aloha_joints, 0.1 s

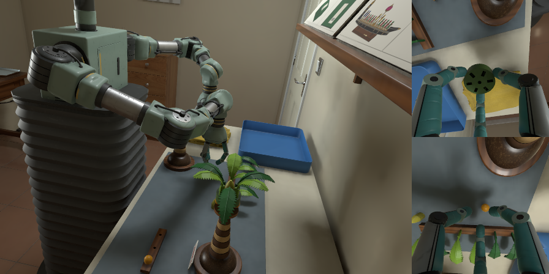R joints 70 1 -83 81 -150 117 156, 472 66 82, -2 -3 -100, 46 88 -4, 37, tips 0 -27 147, 23 13 146, -23 13 146. L joints 88 57 -99 122 -127 97 -127, 411 270 139, 1 -1 -100, -96 -29 -1, 54, tips 0 34 146, 32 -18 146, -30 -17 146. Torso joints 430. Base. Camera 571 -909 648, -12 89 -43, 98 18 10
[1.537, 0.995, -1.730, 2.131, -2.211, 1.692, -2.218, 0.38, 0.000, 0.034, 0.146, 0.032, -0.018, 0.146, -0.030, -0.017, 0.146, 1.224, 0.023, -1.440, 1.416, -2.612, 2.046, 2.727, 0.26, 0.000, -0.027, 0.147, 0.023, 0.013, 0.146, -0.023, 0.013, 0.146, 0.430, 0.000, 0.000, 0.000]

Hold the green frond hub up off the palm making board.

[1.546, 1.060, -1.739, 2.144, -2.204, 1.694, -2.255, 0.28, 0.000, 0.031, 0.145, 0.027, -0.014, 0.145, -0.026, -0.015, 0.145, 1.186, 0.003, -1.447, 1.363, -2.627, 2.002, 2.722, 0.26, 0.000, -0.027, 0.147, 0.023, 0.014, 0.146, -0.023, 0.013, 0.146, 0.430, 0.000, 0.000, 0.000]
